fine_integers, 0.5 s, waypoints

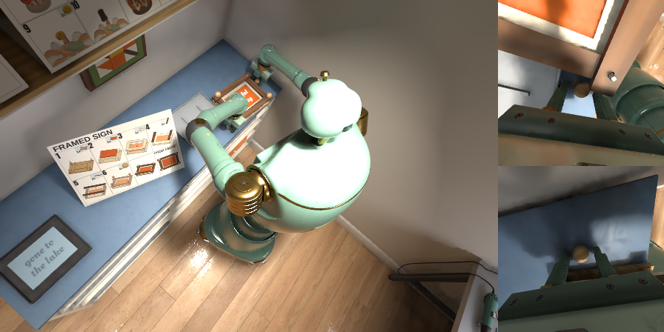R 577 -353 777, -1 0 -100, -97 -26 1, 46. L 420 -57 776, 0 0 -100, -97 -26 1, 46. Base. Camera -12 515 1986, 16 -40 -90, -58 -78 24
57721,-35325,77654,24844,-19117,-19,4590,41996,-5747,77626,24859,-19105,-14,4623,0,0,0

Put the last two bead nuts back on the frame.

57718,-35313,77690,24844,-19128,64,106,41987,-5723,77644,24867,-19098,3,0,-7,-25,5
